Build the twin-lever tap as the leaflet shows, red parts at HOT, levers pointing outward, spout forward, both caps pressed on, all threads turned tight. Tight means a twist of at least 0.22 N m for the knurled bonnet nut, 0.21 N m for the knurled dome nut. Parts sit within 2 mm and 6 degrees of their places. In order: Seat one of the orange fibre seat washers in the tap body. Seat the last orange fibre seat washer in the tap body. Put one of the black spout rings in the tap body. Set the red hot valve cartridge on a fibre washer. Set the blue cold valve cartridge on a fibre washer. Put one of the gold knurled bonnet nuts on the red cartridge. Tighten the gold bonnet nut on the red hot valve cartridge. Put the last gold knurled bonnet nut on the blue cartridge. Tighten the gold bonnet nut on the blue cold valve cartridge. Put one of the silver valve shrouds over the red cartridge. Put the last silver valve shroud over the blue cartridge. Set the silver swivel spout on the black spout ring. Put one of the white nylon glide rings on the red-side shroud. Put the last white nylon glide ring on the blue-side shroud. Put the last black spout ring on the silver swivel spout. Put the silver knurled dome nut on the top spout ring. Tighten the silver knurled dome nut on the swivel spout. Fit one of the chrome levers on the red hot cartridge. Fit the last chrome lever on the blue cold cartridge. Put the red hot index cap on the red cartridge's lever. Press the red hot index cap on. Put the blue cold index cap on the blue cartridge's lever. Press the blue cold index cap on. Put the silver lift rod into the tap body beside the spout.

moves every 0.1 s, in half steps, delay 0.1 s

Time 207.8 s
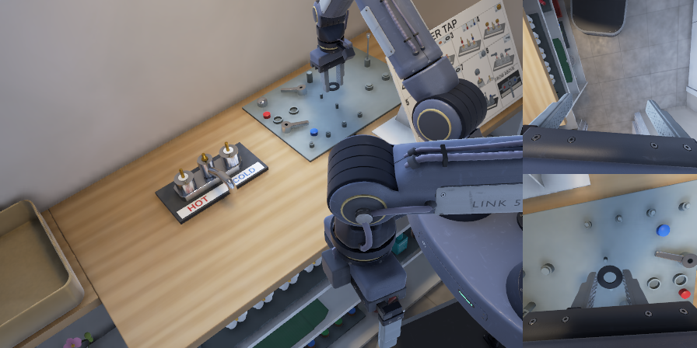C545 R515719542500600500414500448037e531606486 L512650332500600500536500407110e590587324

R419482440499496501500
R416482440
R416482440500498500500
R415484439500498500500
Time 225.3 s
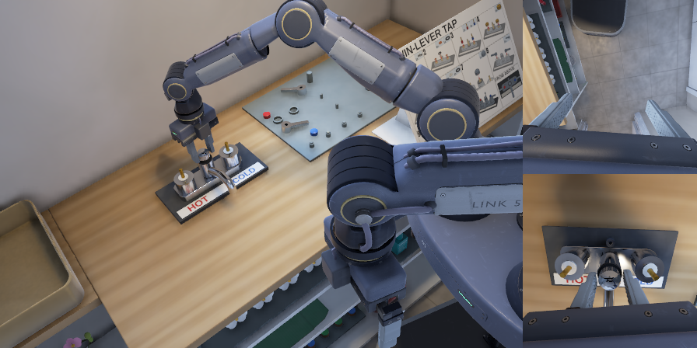C545 R432718484500600500565500576039e503627477 L512649332500600500536500407110e590587324

hold
R501498499500500500483
hold
hold
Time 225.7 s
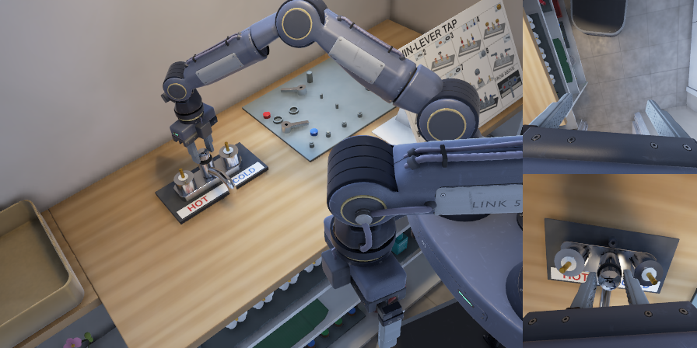C545 R432718484500600500564500577032e503627477 L512650332500600500536500407110e590587324

hold
hold
hold
R503496500501546501500
R503496500501592501500
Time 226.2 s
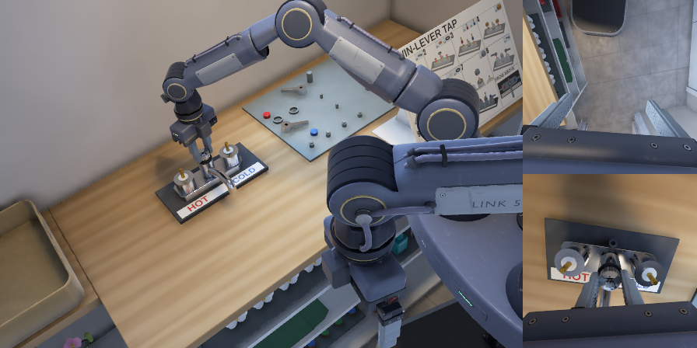C545 R432718484500600500574500568031e503627476 L512650332500600500536500407110e590587324

R504496498500610500500
R504496498500612500500
R503496500500612500500
R503496500500610500500
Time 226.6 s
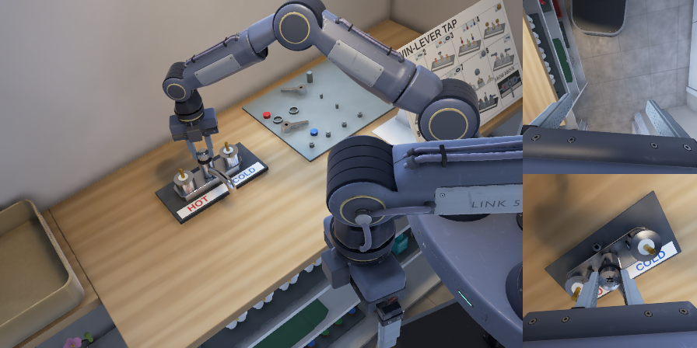C545 R432718484500600500598500482031e502625472 L512649332500600500536500407110e590587324

R503496500500612500500
R503496500500608500500
R503496500500608500500
R503496500500612500500
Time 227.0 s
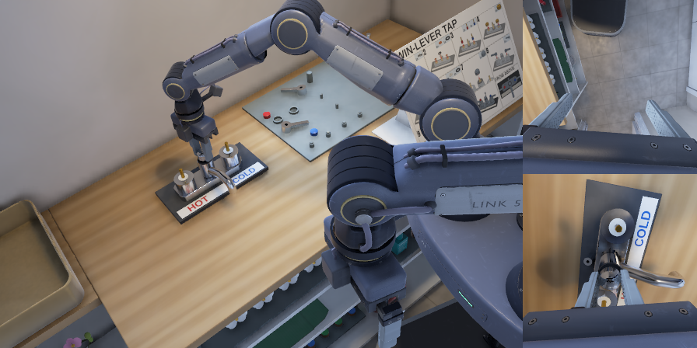C545 R432718484500600500554500416031e501624468 L512649332500600500536500407110e590587324

R503496500500610500500
R503496500500610500500
R503496500500612500500
R503496500500610500500
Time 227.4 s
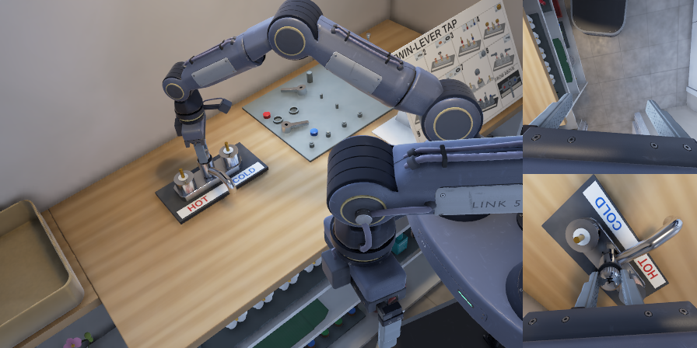C545 R432718484500600500476500403031e499624464 L512650332500600500536500407110e590587324

R503496500500610500500e488506472
R503496500500612500500
R503496500500612500500
R503496500500612500500
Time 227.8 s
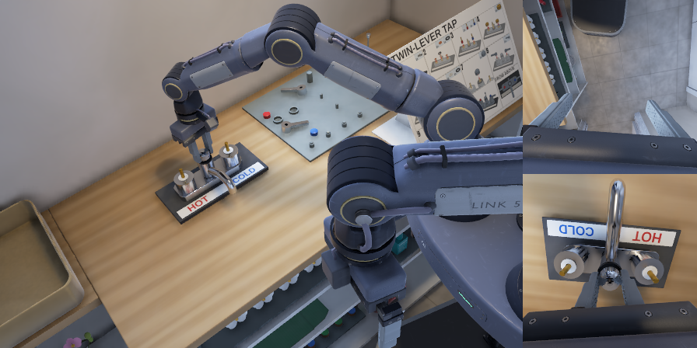C545 R432718484500600500418500443031e498625458 L512650332500600500536500407110e590587324

R503496500500610500500
R503496500500610500500
R503496500500612500500
R503496500500610500500
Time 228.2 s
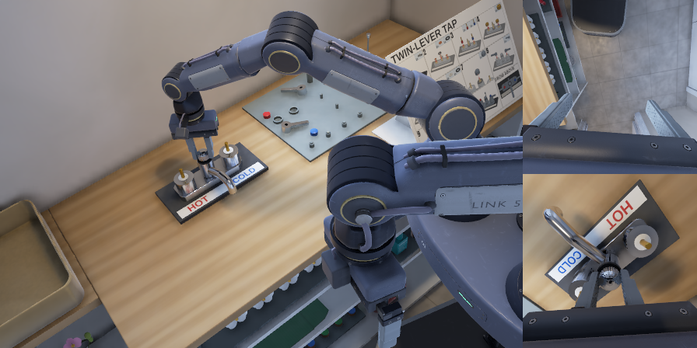C545 R432718484500600500405500532031e496626453 L512649332500600500536500407110e590587324

R503498500500610500500
R503498500500610500500
R503498500500612500500
R503498500500612500500
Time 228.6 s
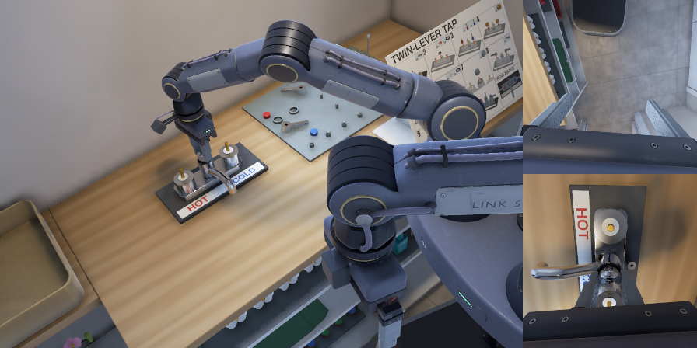C545 R432718484499600500450500587031e495627449 L512649332500600500536500407110e590587324

R503498500500610500500
R503496500500602500500
R503496500500564500500
R503496500500524500500
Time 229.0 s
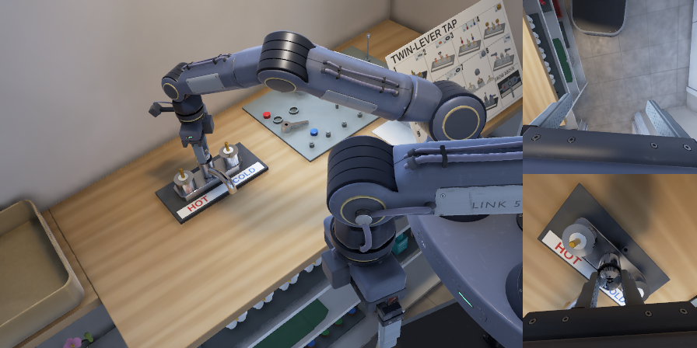C545 R432718484500600500516500599031e493629445 L512650332500600500536500407110e590587324

hold
hold
R503496500500500500510
R503496500500500500508
hold
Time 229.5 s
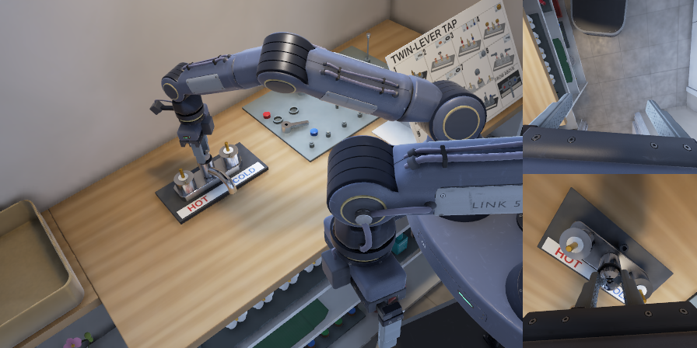C545 R432718484500600500518500598041e493629445 L512649332500600500536500407110e590587324

hold
R503498497500492500500
R503500497500454500500
R504498498500412500500e500496514
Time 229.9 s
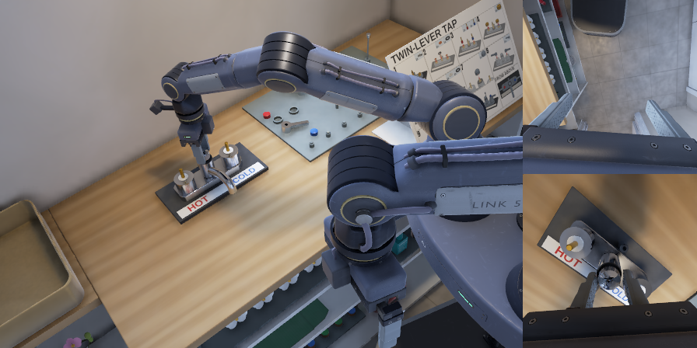C545 R432718484500600500494500600039e494629446 L512650332500600500536500407110e590587324

R503498500500394500500
R503498500500392500500
R503498500500390500500
R503496500500388500500
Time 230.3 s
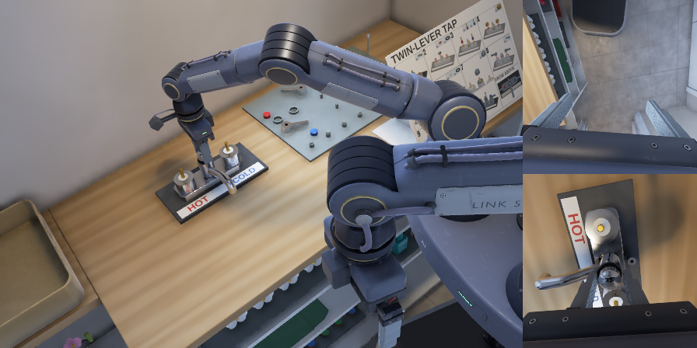C545 R432718484500600500431500572039e495627450 L512650332500600500536500407110e590587324

R501498499500388500500
R501498499500390500500
R503498500500390500500
R503498500500388500500
